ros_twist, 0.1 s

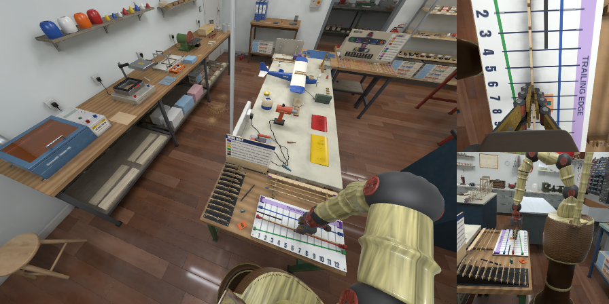R 449 28 46, 0 -1 -100, 96 27 0, 4. Base. Camera 41 236 1040, 51 36 -78, 58 -82 0

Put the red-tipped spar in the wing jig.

twist: {linear: {x: 0.000, y: -0.005, z: -0.018}, angular: {x: 0.00, y: 0.00, z: 0.00}}
gripper: {position: 0.000}
cmd_vel: {linear: {x: 0.000, y: 0.000}, angular: {z: 0.00}}
